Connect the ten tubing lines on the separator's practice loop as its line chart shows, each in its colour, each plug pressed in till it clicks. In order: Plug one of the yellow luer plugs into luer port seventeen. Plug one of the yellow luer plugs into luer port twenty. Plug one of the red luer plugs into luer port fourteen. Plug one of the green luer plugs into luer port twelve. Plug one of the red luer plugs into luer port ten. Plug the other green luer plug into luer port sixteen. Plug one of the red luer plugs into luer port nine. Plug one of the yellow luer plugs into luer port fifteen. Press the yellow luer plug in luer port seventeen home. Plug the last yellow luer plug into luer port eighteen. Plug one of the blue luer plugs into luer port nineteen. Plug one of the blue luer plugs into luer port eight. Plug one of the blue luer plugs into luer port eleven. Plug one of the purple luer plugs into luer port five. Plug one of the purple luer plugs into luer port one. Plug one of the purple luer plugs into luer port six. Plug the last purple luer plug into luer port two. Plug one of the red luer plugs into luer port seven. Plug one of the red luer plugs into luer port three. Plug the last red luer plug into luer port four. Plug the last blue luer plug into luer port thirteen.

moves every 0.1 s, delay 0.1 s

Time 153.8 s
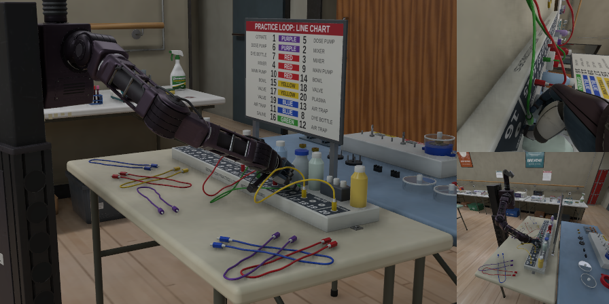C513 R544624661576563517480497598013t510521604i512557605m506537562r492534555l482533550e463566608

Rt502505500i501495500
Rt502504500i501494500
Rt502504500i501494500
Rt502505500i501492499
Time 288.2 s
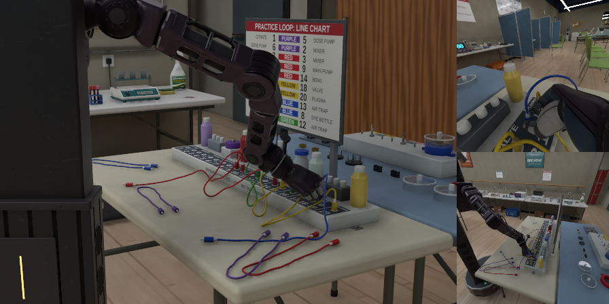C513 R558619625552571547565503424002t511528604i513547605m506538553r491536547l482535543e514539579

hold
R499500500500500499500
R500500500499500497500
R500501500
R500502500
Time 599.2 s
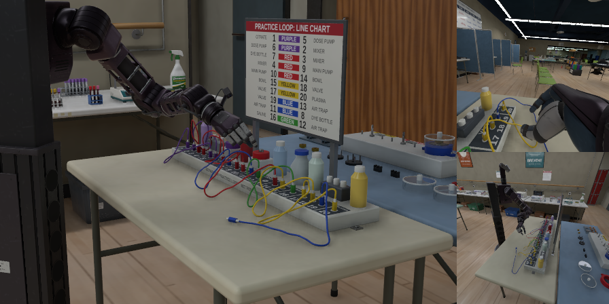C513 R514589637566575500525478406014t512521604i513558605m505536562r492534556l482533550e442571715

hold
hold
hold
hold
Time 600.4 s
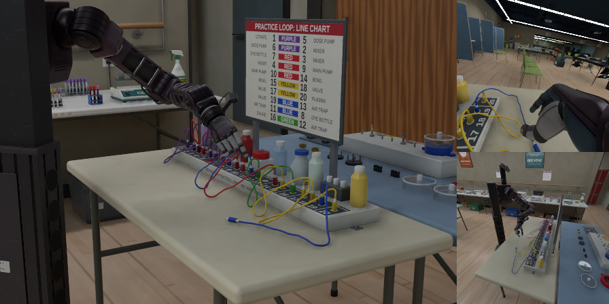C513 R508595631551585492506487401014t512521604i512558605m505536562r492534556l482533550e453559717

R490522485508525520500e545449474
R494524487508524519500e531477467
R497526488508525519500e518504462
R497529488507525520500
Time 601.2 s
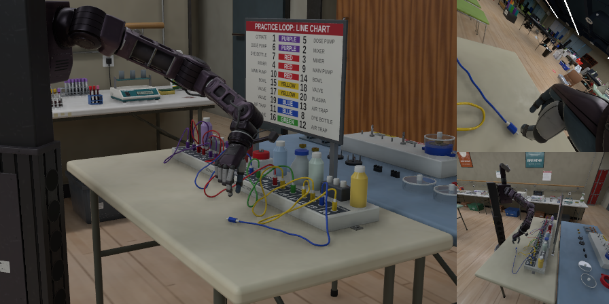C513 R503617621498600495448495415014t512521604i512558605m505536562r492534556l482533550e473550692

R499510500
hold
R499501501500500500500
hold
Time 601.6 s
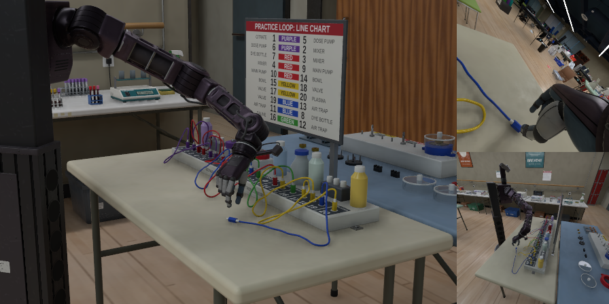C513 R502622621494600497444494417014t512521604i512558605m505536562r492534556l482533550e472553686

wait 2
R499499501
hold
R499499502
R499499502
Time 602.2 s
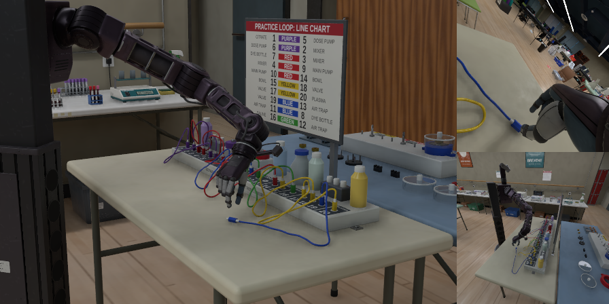C513 R502623621494600497444494418014t512521604i512558605m505536562r492534556l482533550e472553686

hold
hold
hold
R499503501501501500500
R499508501502501499500
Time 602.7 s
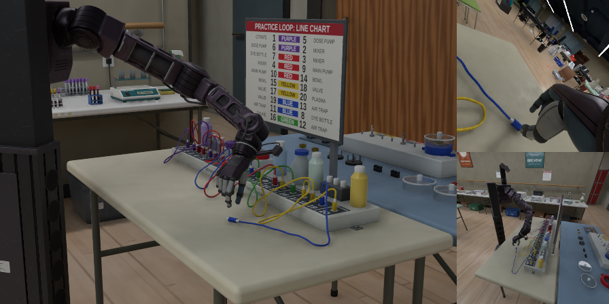C513 R502623621494600497444494418014t512521604i512558605m505536562r492534556l482533550e472553686

R499514500503501499500e496511489
R499517500503501498500e494515487
R499518500503502499500e492516484
R499517501e492514484
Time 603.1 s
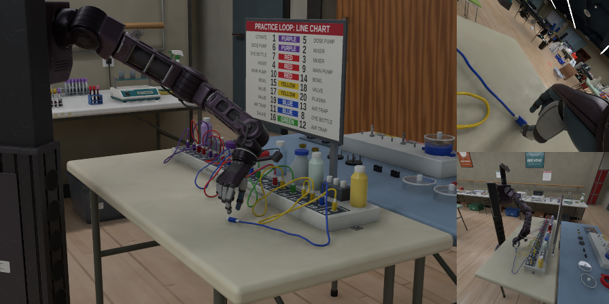C513 R502628621495600500443497418014t512521604i512558605m505536562r492534556l482533550e471557683

R498513501502501499500e494510488
R499507501501500499500
R499502501
hold
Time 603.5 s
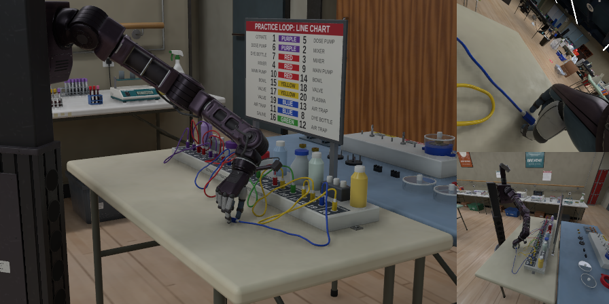C513 R502633621496600503441500419014t512521604i512558605m505536562r492534556l482533550e469561678

hold
Rt500503500i500496500
hold
Rt500503500i500496500
Rt500503500i500495500
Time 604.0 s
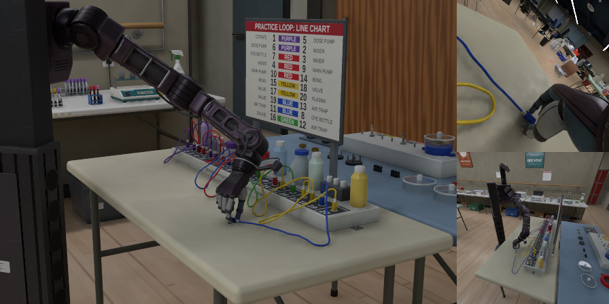C513 R502633622496600503441500419010t513523604i513555605m505536562r492534556l482533550e468561678

Rt500503500
Rt500503500i501495500
R499500500t500503500i501495500
Rt500503500i501495500
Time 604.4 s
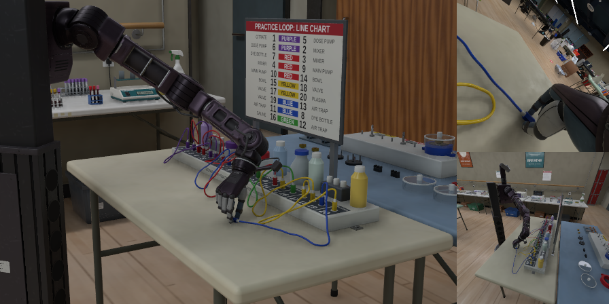C513 R502633622496600503441500419005t513526604i513550605m505536562r492534556l482533550e469561678

Rt500501500i500495500
Rt501505499i501494498m500500499r500500499
Rt501513496i502487494m500500497r500500498l500500498
Rt502519493i503482491r500500497l501500498
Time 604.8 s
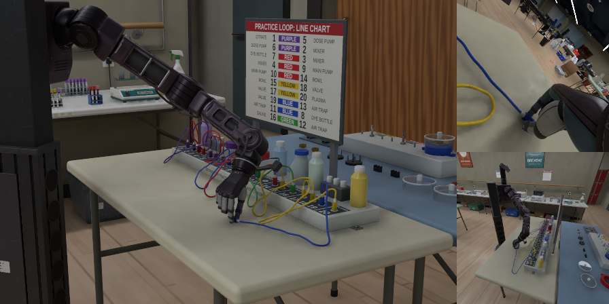C513 R502633621496600503441500419003t513527604i513547606m505537562r492534555l482533550e469561678

Ri503484492m501500497
Rt502520493i502484493m501500497r500500498l501500498
Ri499484493r500500498
Rt505519493m500500497r500500498l500500498
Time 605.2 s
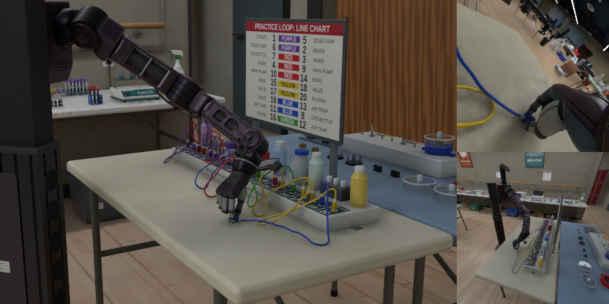C513 R502633621496600503441500419001t510528604i515546605m506537558r492533552l483533547e468561678

hold
Rt506519493m500500497r500500498l500500498
hold
hold
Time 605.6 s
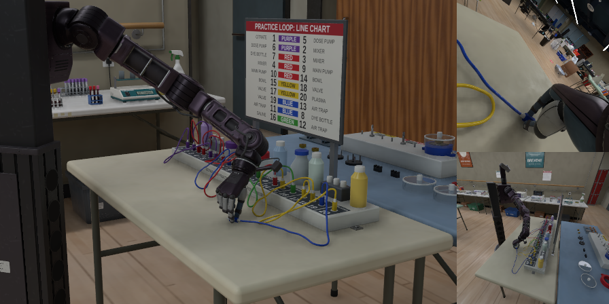C513 R502633621496600503441500419001t512528604i514546605m506537555r492533550l482533545e469561678

Rm500501498r500501498l500501499
hold
R499498501498497501500
R499497503495492503500
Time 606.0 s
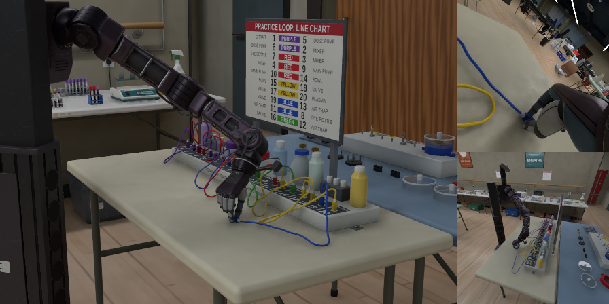C513 R502633621496600503441500419002t512528604i514546605m506538553r492534548l482534544e468561678

R498495503494485504500
R497493503496476502500r500501499l500501499e486512530
R495492503499470500500
R494493504500468499500e480513535
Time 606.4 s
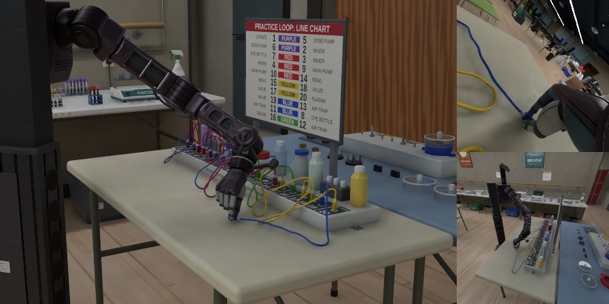C513 R502632622492600496463493407002t513528604i514547605m506538553r492535547l482535543e466563685

R493496503500468500500e478514528
R492499503499467500500r499501500
R492500502499467500500
R491501502499467500500
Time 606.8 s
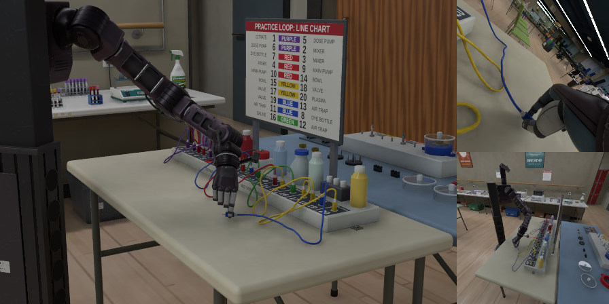C513 R499630623496600493506494400002t514528604i514547605m506538553r492535547l482535543e457568698

R492503502499468500500
R493505502500468500500
R495505502500472500500
R497504501500479500500
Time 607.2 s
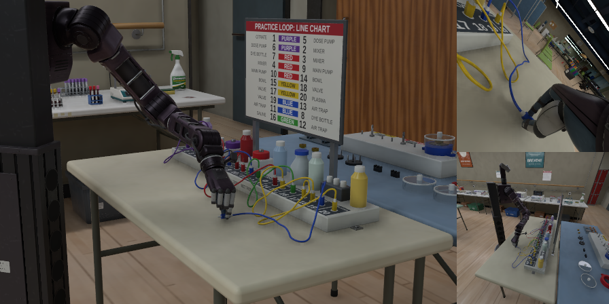C513 R497632624499600491547493412002t514528604i514547605m506538553r491536547l482535543e448575701

R498503501500487500500
hold
Rt501519492
R500500501
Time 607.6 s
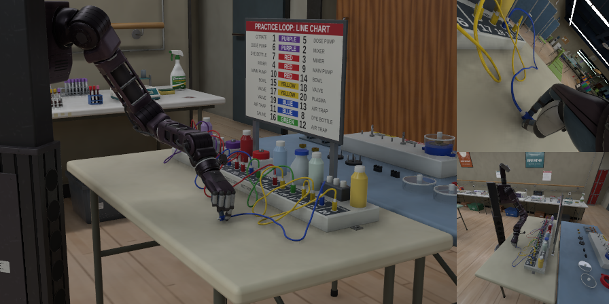C513 R496633624500600491561493421002t514528604i514547605m506538553r491536547l482535543e440582697

hold
Rt501516494i503485493
R500499501498500503500t500512496i502488495
R501500502494501508500t499509498i500491497
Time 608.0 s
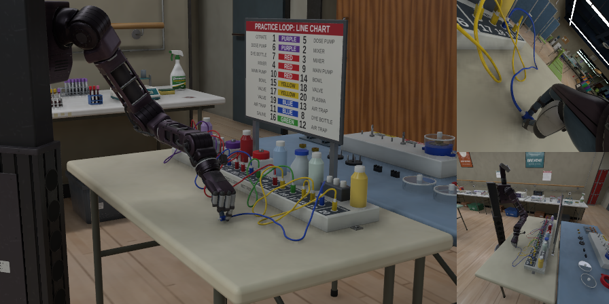C513 R496633624500600491560493421001t514529604i515547605m506538553r491536547l482535543e440581697

R502501503488502516500t499506498i499493497
R502501503483502522500t500505498i501494498m500500501e518487506
R503502504481502524500i501495499m500500502r500500501l500500501
R503502504480502524500t501503499i501496499m500499503r500499502l501499502
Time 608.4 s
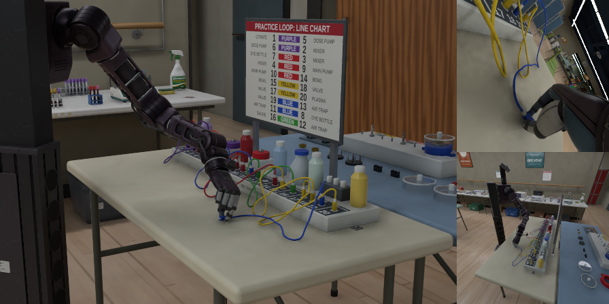C513 R497633624477594475560493421002t513528604i513548605m506538553r491536547l482535543e445577700

R503503503480503524500m500499503r500499503
R503503502480503524500t501502500i500496499m500499503l501499502
R501502501484502519500t501502500r500500502l500500502
R500501500489501513500m500500502r500500502l500500502
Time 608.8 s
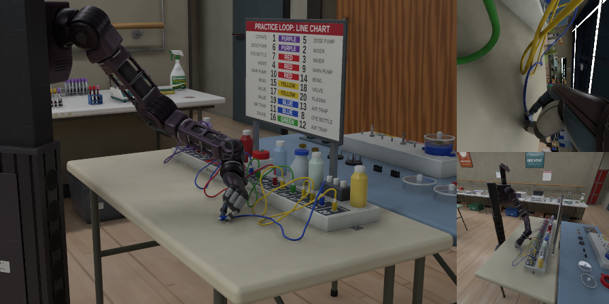C513 R497633625449572453560491421003t512528604i513549606m506536557r491535550l482534545e449577694

R499500500495501506500
Rm499500502
R499499500500500500500t500502500i500497499
hold
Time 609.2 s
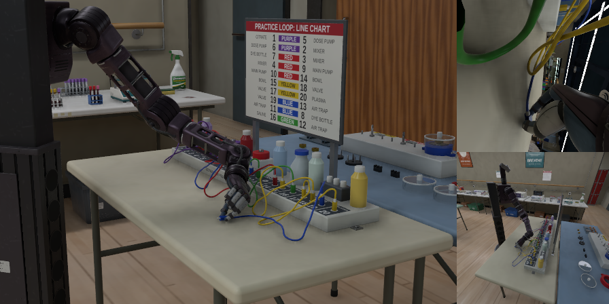C513 R497633624443564449560491421003t513527604i513549606m505536559r491535552l482534547e451577689

Rr500499501l500499501
Ri500498499
hold
R499500500
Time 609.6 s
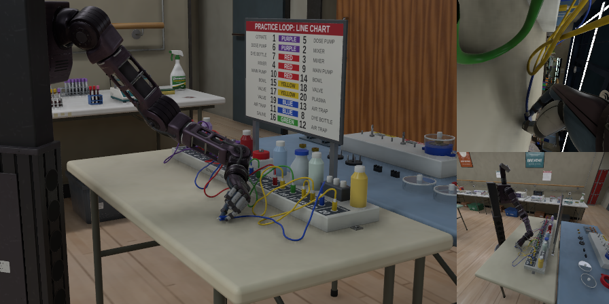C513 R497633624443564449560491421003t513527605i513548606m505536559r491534553l482533548e451577689

hold
hold
Rt501504499i501496499
Rt501508497i501492497m500500499r500501499l501501499
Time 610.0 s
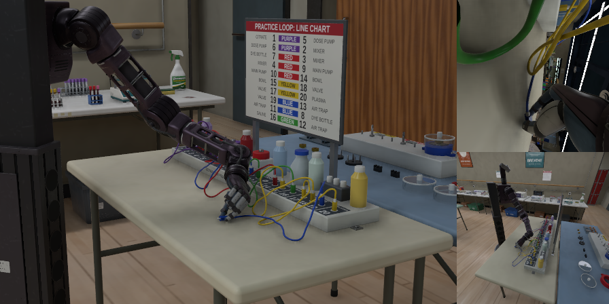C513 R497634624443564449560491421003t512527605i513549606m505537559r491534553l482533548e451577688

Rt501509497i501491497m500500497r500500498l501501498
R499499500t501509497r500500498
R499494500i501491497r500500498l500500498
R498488500t501510497m500500497r500500498l500500498
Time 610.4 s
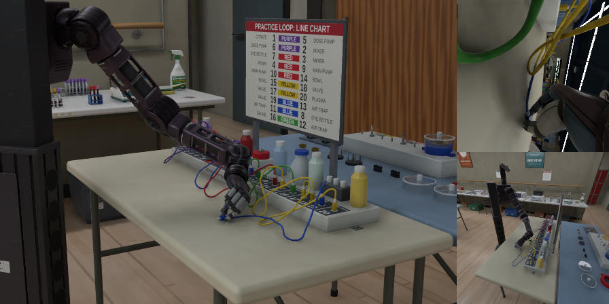C513 R497633624443564449560491421002t513528604i513548605m505537557r491534551l482534546e451577688

R497474502500500499500i502490497r500500498
R497461503502500497500r500501498l500501498
R497452507506500493500t501511497i502488496m500501498r500501498
R496449510510499488500t502513496i502487495
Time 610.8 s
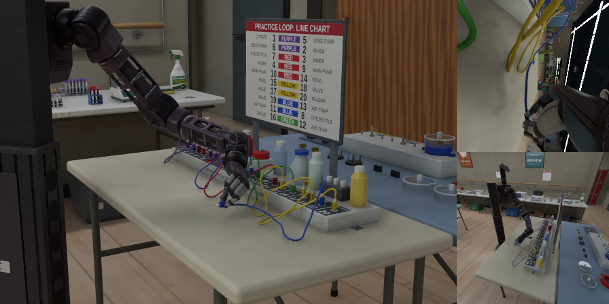C513 R497622625445567450560491421002t513528604i514548606m505537554r492535548l482534544e450576695

R495450514513499483500t502515495i502485494r500501499l500501499e506470544
R496453517515499480500t502517494i503483493e509465540
R498457520516499478500t502519493i503481492
R502462523517499478500
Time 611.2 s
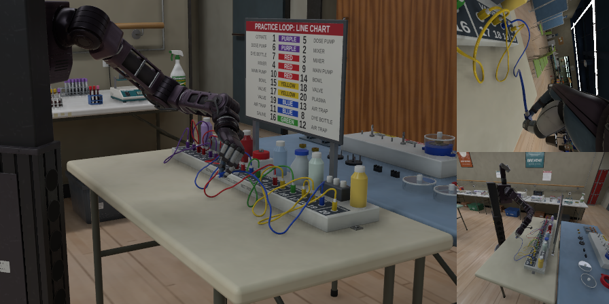C513 R496604631464586465559492420002t513528604i513547606m505538553r492536547l481535543e451565712

R505468527518499478500
R508473529518499478500t503519493i501481491
R510478531518499477500
R512482531518499476500t506518493
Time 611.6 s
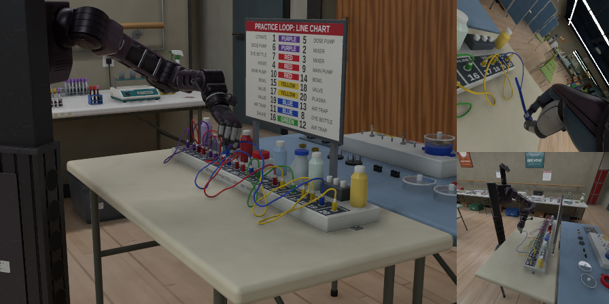C513 R500592643493599487558494419001t511529604i515547606m505538553r492536547l481535543e453554722

R514486532519499476500
R515489533519499477500
R516493535518499477500
R517497536518499477500
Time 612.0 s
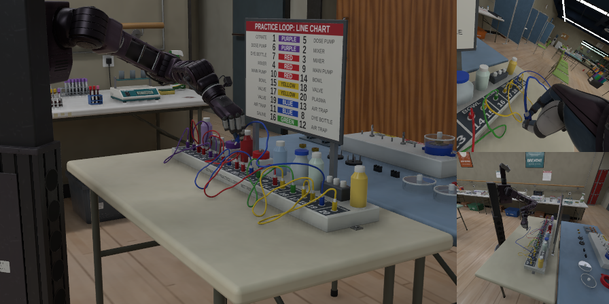C513 R507587656525596512558496418001t513528604i514547606m505538553r492536547l481535543e451548728

R520502537517498478500
R522506537517498479500
R524512535515499481500
R524516533513499484500
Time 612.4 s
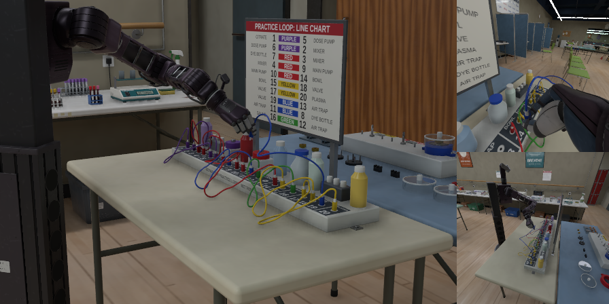C513 R516588672550580534558498419001t514528604i514547606m505538553r492536547l481535543e445549731

R522517527509500489500
R517515521504500494500
R510510512
R505505506
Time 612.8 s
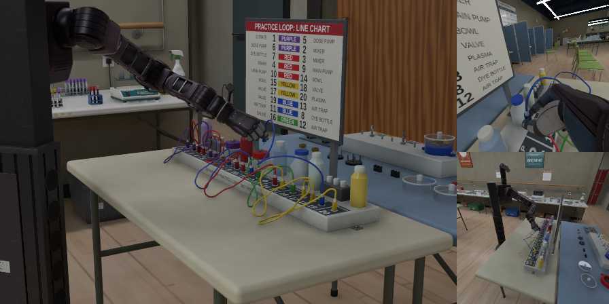C513 R525594682560568542558499419001t514528604i514547606m505538553r492536547l481535543e441553732

R502501502
hold
hold
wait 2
R498502499
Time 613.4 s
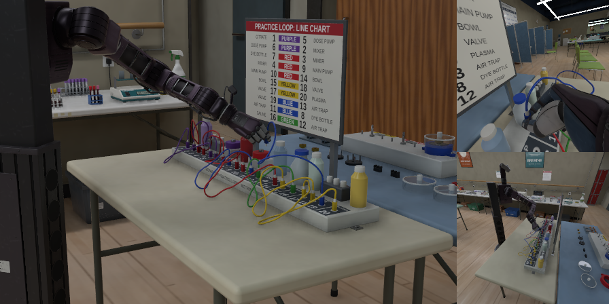C513 R526595683560568542558498419001t514528604i514547606m505538553r492536547l481535543e441554732

R498506499t501519492i503482491
R498515499501500499500
R497523499
R496529498
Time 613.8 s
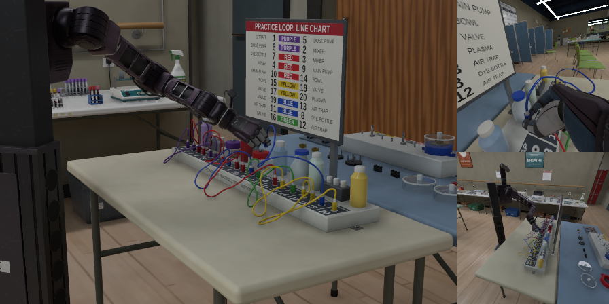C513 R526599683560568542558499419001t514529604i514547605m505538553r492536547l481535543e440556731

R495530496501500499500e494519488
R494529494e494520487
R493527492
R494522492
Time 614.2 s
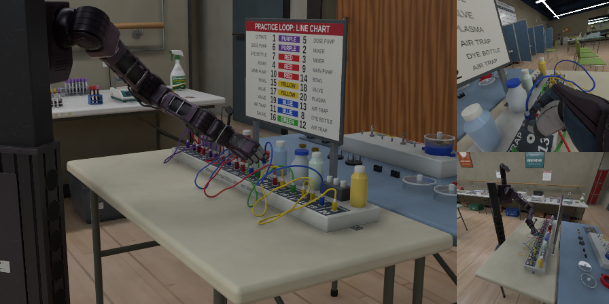C513 R524610681561567543558499419001t514529604i514547605m505538553r492536547l481535543e437564726

R495517493
R496510495
R497505497
hold
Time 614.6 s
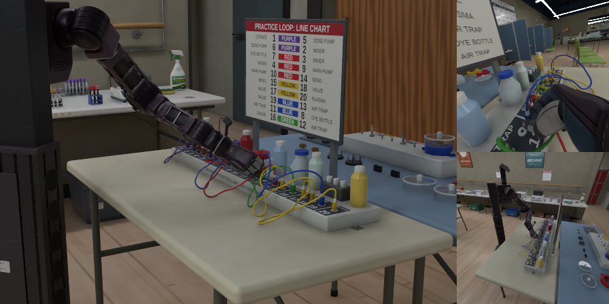C513 R522617679561567543558499419001t514529604i514547605m505538553r492536547l481535543e435569722

R499500500
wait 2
R500500503499500499500
R502501506497500498500
R504503509495500496500
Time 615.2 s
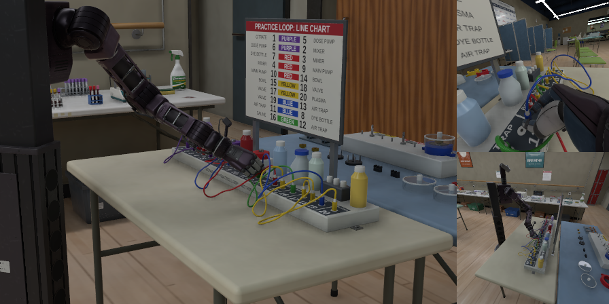C513 R523617679561567542558498419001t514529604i514547605m505538553r492536547l481535543e434570722

R504504510493500495500
R503505509495500496500
R501505506497500497500
hold
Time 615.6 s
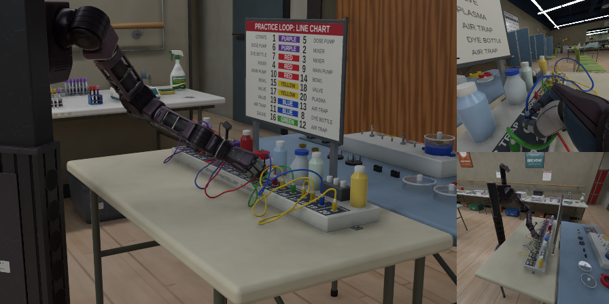C513 R524619682565566538558489419001t514529604i514547605m505538553r492536547l481535543e431573721

hold
hold
R501500501
R502500501
R502500501
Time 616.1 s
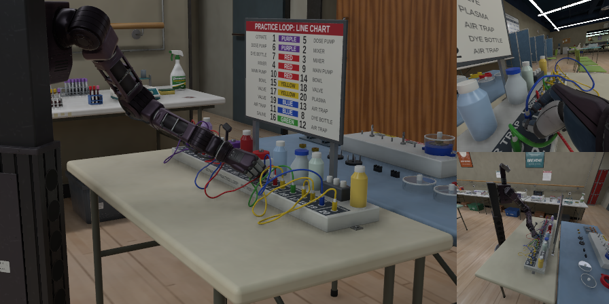C513 R525620683565566537558488419001t514529604i514547605m505538553r492536547l481535543e430574720

hold
hold
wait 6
R499500499501500499500
R498500498502500498500
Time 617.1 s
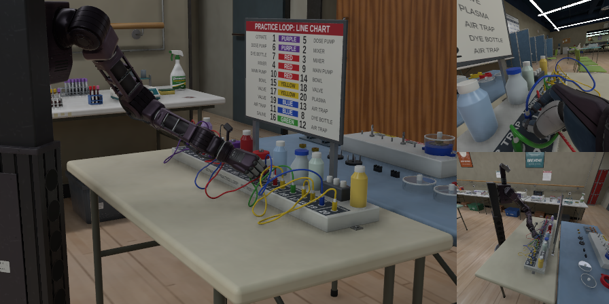C513 R525620683565566537558488419001t514529604i514547605m505538553r492536547l481535543e430574720

hold
R499501499
R500501500500500499500
R500502500
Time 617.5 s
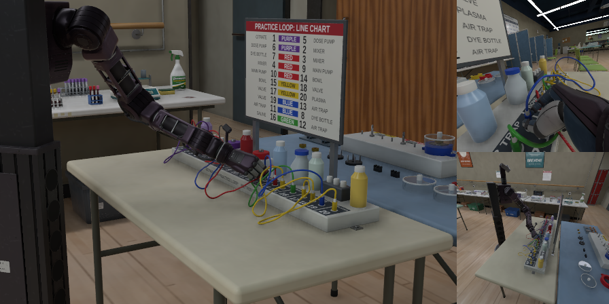C513 R525620683566564538558489419001t514529604i514547605m505538553r492536547l481535543e429575719

R499502500
R499503500
R499503500
R499503501
